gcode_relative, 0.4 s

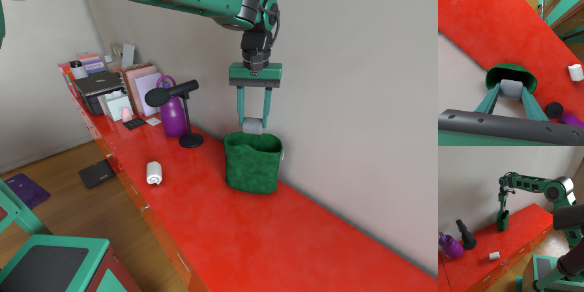R 708 502 921, 0 3 -100, -98 19 1, 57. Camera 672 -44 1228, -11 80 -59, 99 9 -6

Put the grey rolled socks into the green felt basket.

G91 G1 X-0.8 Y0.7 Z-64.0 A0.0 B0.0 C0.0 S54.2
